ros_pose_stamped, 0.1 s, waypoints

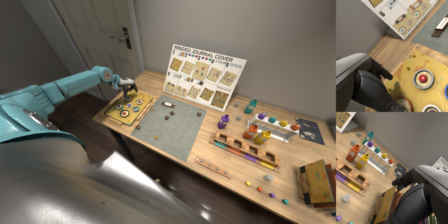R 400 -304 230, 0 0 -100, 100 0 0, 96, tips 15 -12 123, 21 106 124, 4 106 125. L 464 550 65, 0 0 -100, -100 4 0, 60, tips 15 6 124, 15 -93 127, 7 -44 74. Base. Head 34 51. Camera 117 43 598, 52 35 -78, 56 -83 0
right_pose: {position: {x: 0.3999, y: -0.3043, z: 0.2298}, orientation: {x: -0.707, y: -0.707, z: 0.001, w: 0.001}}
right_gripper: {position: 0.0960}
right_thumb: {thumb_x: 0.0150, thumb_y: -0.0120, thumb_z: 0.1231}
right_index: {index_x: 0.0212, index_y: 0.1056, index_z: 0.1243}
right_middle: {middle_x: 0.0040, middle_y: 0.1063, middle_z: 0.1253}
left_pose: {position: {x: 0.4638, y: 0.5504, z: 0.0645}, orientation: {x: 0.694, y: -0.720, z: -0.001, w: 0.001}}
left_gripper: {position: 0.0595}
left_thumb: {thumb_x: 0.0153, thumb_y: 0.0063, thumb_z: 0.1239}
left_index: {index_x: 0.0152, index_y: -0.0928, index_z: 0.1272}
left_middle: {middle_x: 0.0066, middle_y: -0.0437, middle_z: 0.0742}
base: {forward: 0.0000, left: 0.0000, turn_left: 0.000}
head: {pan: 0.594, tilt: 0.889}

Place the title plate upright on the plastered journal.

right_pose: {position: {x: 0.4003, y: -0.3043, z: 0.2292}, orientation: {x: -0.707, y: -0.707, z: 0.000, w: 0.000}}
left_pose: {position: {x: 0.4846, y: 0.5089, z: 0.0645}, orientation: {x: 0.687, y: -0.726, z: -0.001, w: 0.002}}
left_gripper: {position: 0.0488}
left_thumb: {thumb_x: 0.0152, thumb_y: -0.0030, thumb_z: 0.1246}
left_index: {index_x: 0.0153, index_y: -0.0901, index_z: 0.1249}
left_middle: {middle_x: 0.0066, middle_y: -0.0433, middle_z: 0.0749}
base: {forward: 0.0001, left: -0.0003, turn_left: 0.000}
head: {pan: 0.583, tilt: 0.890}
